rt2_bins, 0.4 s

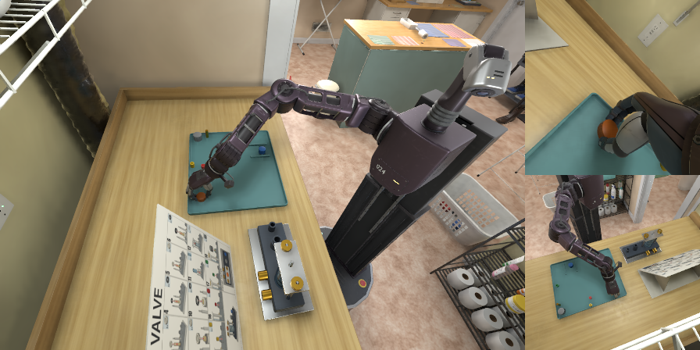R 644 -307 19, 0 0 -100, 94 -35 0, 24, tips 13 21 104, 20 57 105, 5 57 105, -8 34 53, -18 33 47. Base. Camera 784 187 723, -41 -51 -76, -84 54 9

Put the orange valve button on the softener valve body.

0 128 130 134 128 128 129 225 128 128 128 128 128 128 128 128 128 128 128 126 129 128 127 128 128 128
